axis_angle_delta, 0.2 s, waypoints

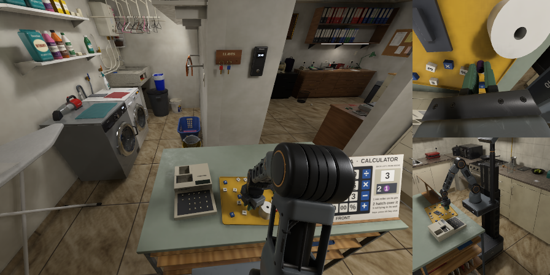R 386 -77 50, -1 0 -100, -93 -37 1, 14. Base. Camera 28 158 702, 82 -7 -57, -9 -100 0

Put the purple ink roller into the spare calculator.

position: 1.9 3.2 3.6; rotation: 0.00 0.00 1.00 7.5; gripper: 0.0
base: 0.0 0.0 0.0
